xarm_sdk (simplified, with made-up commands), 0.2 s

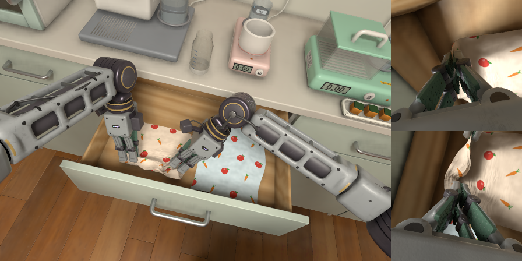R 471 323 745, -34 46 -82, 92 -1 -38, 0. L 468 467 740, -38 -17 -91, 92 -2 -38, 3. Camera 188 304 1354, 55 -1 -83, 18 -98 13
right.set_servo_cartesian([470.6, 323.4, 744.8, -154.9, -25.1, 78.2])
right.set_gripper_position(0)
left.set_servo_cartesian([467.6, 466.6, 739.9, -157.2, 9.5, 93.0])
left.set_gripper_position(22)

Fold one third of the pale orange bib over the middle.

right.set_servo_cartesian([491.5, 322.2, 741.9, -151.3, -26.5, 75.6])
right.set_gripper_position(31)
left.set_servo_cartesian([489.0, 465.8, 735.8, -154.2, 9.1, 93.5])
left.set_gripper_position(43)
